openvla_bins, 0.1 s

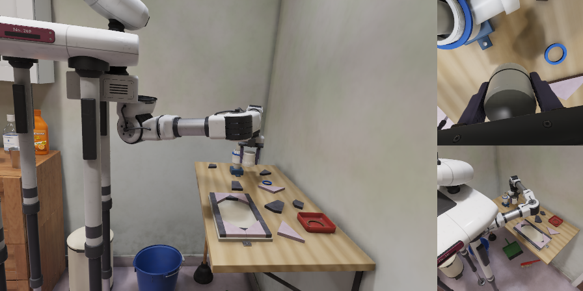R 138 72 1285, -9 97 24, 99 10 -4, 58. Base. Camera 463, 9 -97 -24

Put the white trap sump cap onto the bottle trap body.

129 113 125 130 115 124 111 128 128 128
